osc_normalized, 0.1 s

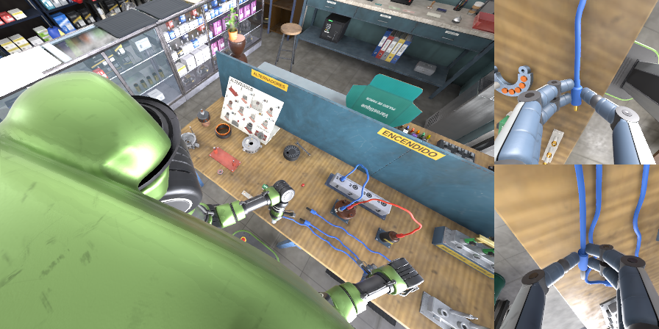R 350 -442 41, 23 -17 -96, 95 -19 26, 7, tips 0 -3 143, 12 20 146, -12 21 146. L 331 32 39, 12 -4 -99, -95 -28 -10, 8, tips 0 13 144, 12 -12 147, -12 -13 147. Base. Camera 86 38 947, 38 29 -88, 61 -79 0

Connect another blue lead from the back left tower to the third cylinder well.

[-0.002, 0.016, 0.086, 0.027, -0.098, -0.030, 1.00, 0.000, 0.000, 0.000, 0.000, 0.000, 0.000, 0.000, 0.000, 0.000, 0.002, -0.016, 0.087, -0.053, -0.043, -0.001, 1.00, 0.000, 0.000, 0.000, 0.000, 0.000, 0.000, 0.000, 0.000, 0.000, 0.000, 0.000, 0.000]
